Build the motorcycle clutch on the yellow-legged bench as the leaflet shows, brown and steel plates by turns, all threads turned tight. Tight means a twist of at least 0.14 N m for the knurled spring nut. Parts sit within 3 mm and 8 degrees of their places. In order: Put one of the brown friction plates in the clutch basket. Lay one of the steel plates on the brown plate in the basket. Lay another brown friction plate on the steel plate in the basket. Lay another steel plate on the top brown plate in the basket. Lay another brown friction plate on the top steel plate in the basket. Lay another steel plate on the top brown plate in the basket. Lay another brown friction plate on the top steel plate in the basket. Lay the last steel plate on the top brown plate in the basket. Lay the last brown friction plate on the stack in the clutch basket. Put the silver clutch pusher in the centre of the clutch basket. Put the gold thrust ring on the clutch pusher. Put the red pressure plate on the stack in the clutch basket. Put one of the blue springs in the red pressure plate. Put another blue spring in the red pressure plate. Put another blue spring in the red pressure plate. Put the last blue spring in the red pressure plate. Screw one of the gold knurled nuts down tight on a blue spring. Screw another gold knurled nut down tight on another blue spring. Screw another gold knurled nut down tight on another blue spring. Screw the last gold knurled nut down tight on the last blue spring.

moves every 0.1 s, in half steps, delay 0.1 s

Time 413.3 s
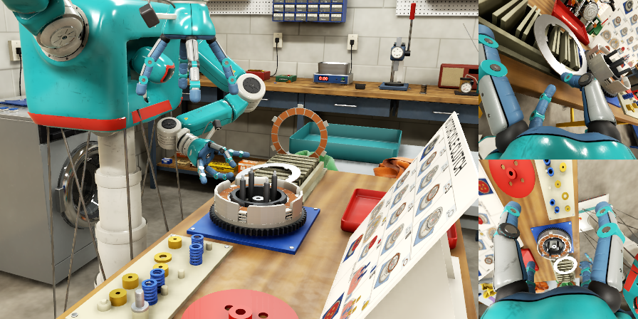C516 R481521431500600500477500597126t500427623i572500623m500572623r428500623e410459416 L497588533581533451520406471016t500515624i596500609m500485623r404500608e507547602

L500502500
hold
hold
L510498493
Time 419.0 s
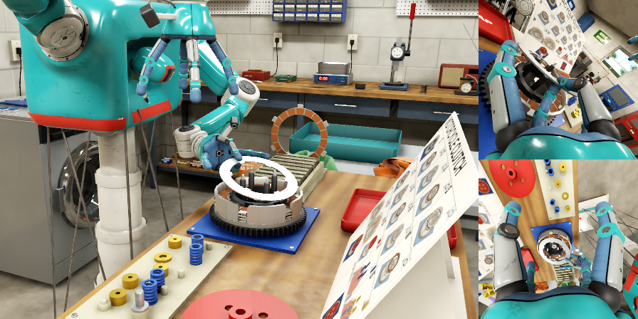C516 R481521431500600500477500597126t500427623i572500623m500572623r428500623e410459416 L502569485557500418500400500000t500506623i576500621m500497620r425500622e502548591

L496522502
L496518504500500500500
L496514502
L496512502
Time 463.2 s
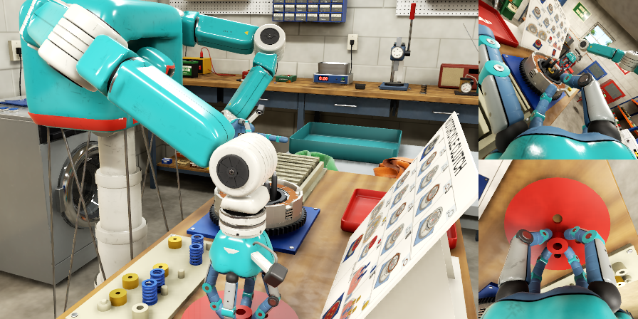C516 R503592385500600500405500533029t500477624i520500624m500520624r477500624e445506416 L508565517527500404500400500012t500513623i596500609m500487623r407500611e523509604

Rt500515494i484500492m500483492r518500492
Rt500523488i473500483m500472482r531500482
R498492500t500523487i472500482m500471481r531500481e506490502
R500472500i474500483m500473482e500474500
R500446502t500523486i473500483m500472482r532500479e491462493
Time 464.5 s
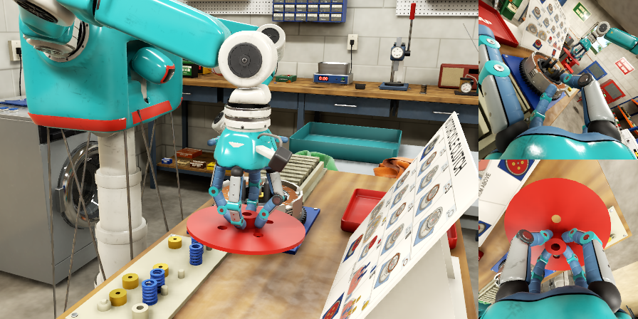C516 R505559402500600500406500533023t500480623i516500621m500517622r478500623e436482414 L508565517527500404500400500012t500513623i596500609m500487623r407500611e523509604

R510490610i468499477m498467475r540499469e517478511
R510492610i468499477m498467475r540499469e523480514
R510492610500502500500i468498477m498467475r540499469e529484518
R510492610i468498477m498467475r540499469
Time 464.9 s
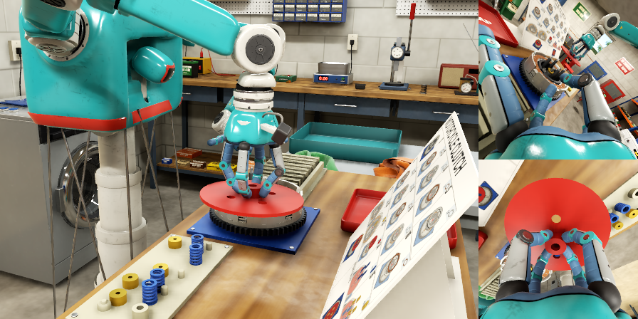C516 R507558426500600500406500534023t500480623i516500621m500517622r478500623e441477417 L508565517527500404500400500012t500513623i596500609m500487623r407500611e523509604

R510490608t500529480i468498476m498467475r540498468
R510490610502502500500i468498476m498467475r540498468
R512490609i468498476m497467475r540498468
R510492608i469498477m497467475r540498469
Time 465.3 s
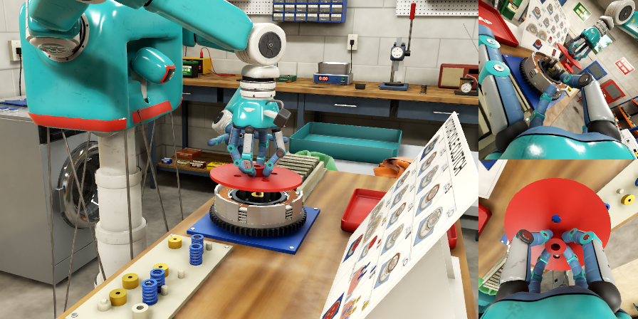C516 R510557450500600500407500536023t500480623i516500621m500517622r478500623e450476423 L508565517527500404500400500012t500513623i596500609m500487623r407500611e523509604

R510496602i469498477m497467475r540498469e553492542
R509500592t499529480i469498477m497467475r540498469e549492542
R504510558500500500500t499529480i469498477m497467475r540498468
R500518524t499529480i469498477m497467475r540498468
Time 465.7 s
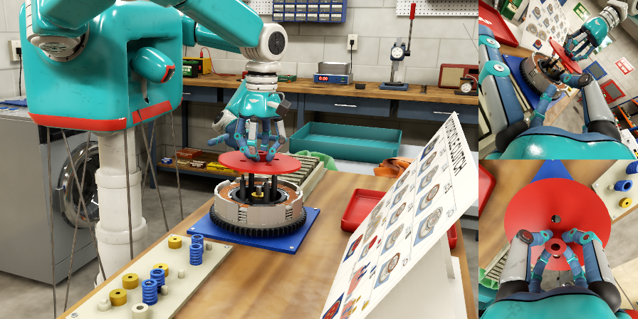C516 R512558471500600500406500535023t500480623i516500621m500517622r478500623e460475431 L509565517527500404500400500012t500513623i596500609m500487623r407500611e523509604

R498514504t499529480i469498477m497467475r540498468
R498504502i469497478m497467476r540498469
Rt499529480i469497478m497467476r540498468
Rt499529480i469497478m496467476r540498468
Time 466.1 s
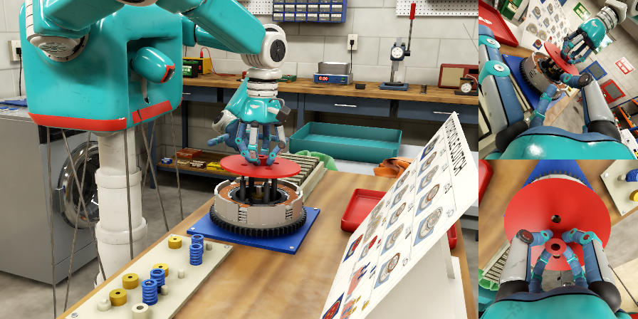C516 R512561472500600500407500536023t500480623i516500621m500517622r478500623e461476431 L508565517527500404500400500012t500513623i596500609m500487623r407500611e523509604

Rt499529480i469497478m496468476r540498468
Rt499529480i470497478m496468476r540498468
R498496500t499529480i470497478m496468476r540497468
Rt499529480i470497479m496468477r540497468
Rt499529480i470497479m496468477r540497468
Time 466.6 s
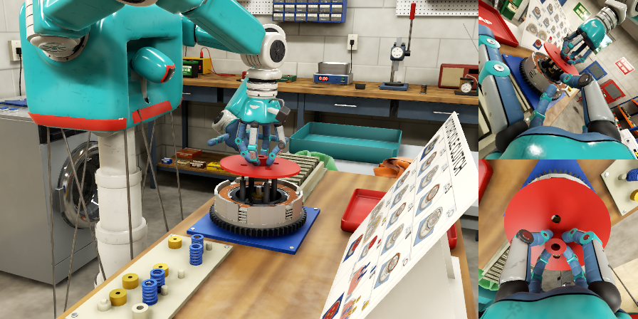C516 R512561472500600500407500536023t500480623i516500621m500517622r478500623e461476431 L508565517527500404500400500012t500513623i596500609m500487623r407500611e523509604

R498500498502502496500t499529480i470497479m496468477r540497468
R496504498504502494500t499529480i470497479m496468477r540497468
R494506498506500494500t499529480i470497479m496468477r540497468
R496506498t499529480i470497480m496468477r540497468
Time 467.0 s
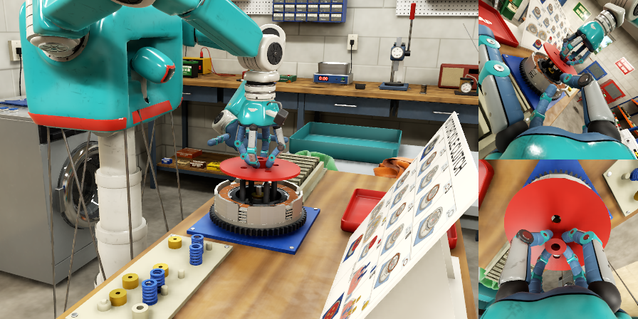C516 R512563472503600503407502536023t500480623i516500621m500517622r478500623e459477429 L508565517527500404500400500012t500513623i596500609m500487623r407500611e523509604

R496506500504500498500t499529480i471497480m496468477r540497468
R498506500t499529480i471497480m495468477r540497467
R498506500502500498500t499529480i471497480m495468478r540497467
R498506500t499529480i471496480m495469478r540497468
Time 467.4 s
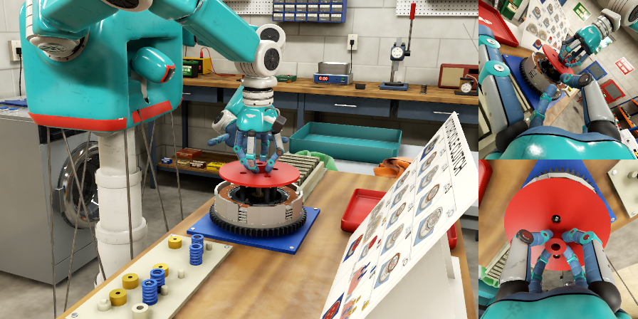C516 R512565472505600505407503536023t500480623i516500621m500517622r478500623e459478428 L508565517527500404500400500012t500513623i596500609m500487623r407500611e523509604

R498506500t499530480i471496480m495469478r540497468
R498506500t499529480i471496480m495469478r540497468
R498506502t499529480i471496481m495469478r540497468
R498506502t499529480i471496481m495469478r540497468
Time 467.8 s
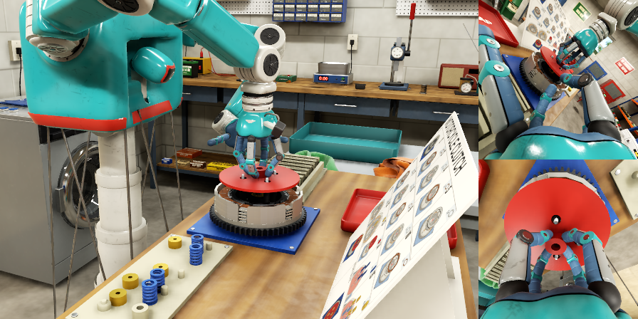C516 R512568472505600505407503536023t500480623i516500621m500517622r478500623e459480428 L508565517527500404500400500012t500513623i596500609m500487623r407500611e523509604

R498508500t499530480i471496481m495469478r540497468
R498508500t499530479i471496480m495469478r540497467
R498506500t499529479i471496480m495469478r540497467
R498506500t499529480i472496481m495469478r540497467
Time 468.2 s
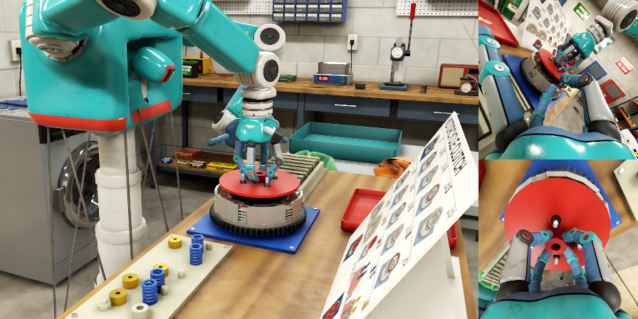C516 R512570472505600505407503536023t500480623i516500621m500517622r478500623e460481429 L508565517527500404500400500012t500513623i596500609m500487623r407500611e523509604

R498506500t499529480i472496481m494469478r540497467
R498506500t499529480i472496481m494469478r540497467
R498506500t499529480i472496481m494469479r540497467
R498506500t499529480i472496481m494469479r540497467
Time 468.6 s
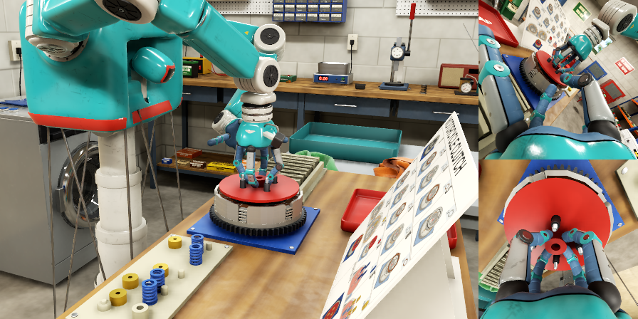C516 R512573472505600505407503536023t500480623i516500621m500517622r478500623e461483429 L508565517527500404500400500012t500513623i596500609m500487623r407500611e523509604

R498506500t499529480i472496482m494469479r540497467
R498506500t499529480i472496482m494469479r540496467
R498508500t499529480i472495482m494470479r540496467
R498508500t499529480i472495482m494470479r540496467
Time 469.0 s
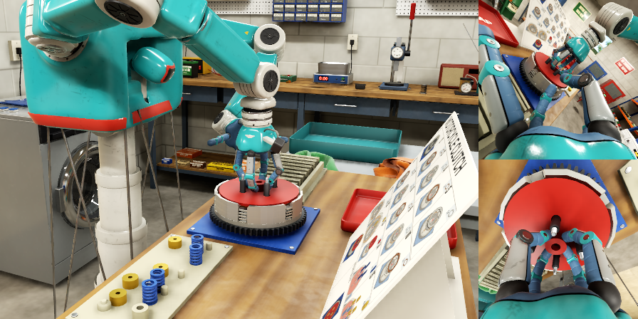C516 R512575472505600505407503536023t500480623i516500621m500517622r478500623e461484429 L508565517527500404500400500012t500513623i596500609m500487623r407500611e523509604

R498506500t499529480i473495482m494470479r540496467
R498502500t499529480i473495482m494470479r540496467
R498500500t499529480i473495482m494470479r540496466
Rt499529480i473495483m493470480r540496467
Rt499529480i473495483m493470480r540496467
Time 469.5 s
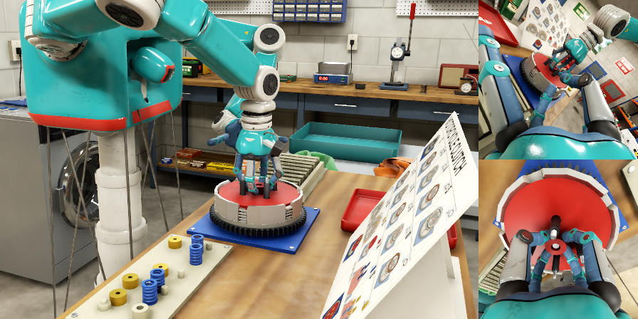C516 R512576472505600505407503536023t500480623i516500621m500517622r478500623e461485429 L508565517527500404500400500012t500513623i596500609m500487623r407500611e523509604

R498496500t499529480i473495483m493470480r540496467
Rt499529480i473495483m493470480r540496467
Rt499529480i474495483m493470480r540496466
Rt499529480i474495483m493470480r540496466
R498496500t499529480i474495483m493470480r540496466
Rt499529480i474495484m493470480r540496466
Rt499529480i474495484m493471480r540496466
Rt499529480i474495484m493471480r540496466
